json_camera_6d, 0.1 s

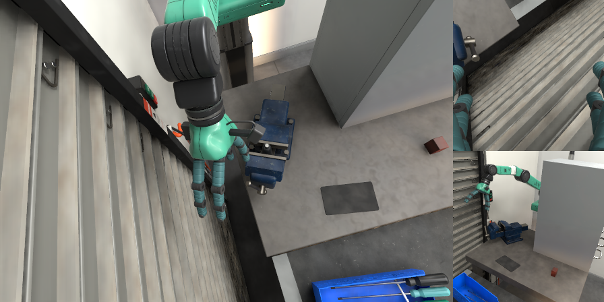R -1 59 470, 20 76 62, -34 64 -68, 126, tips 18 -76 146, 18 75 146, -18 75 146, -18 -75 146. Camera 757, -14 -34 -93
{"arm": {"position": [-0.001, 0.059, 0.470], "rotation": [0.918, 0.078, -0.389, -0.344, 0.645, -0.683], "gripper": 0.126, "thumb": [0.018, -0.076, 0.146], "index": [0.018, 0.075, 0.146], "middle": [-0.018, 0.075, 0.146], "ring": [-0.018, -0.075, 0.146]}}

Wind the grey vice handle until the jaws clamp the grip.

{"done": true}
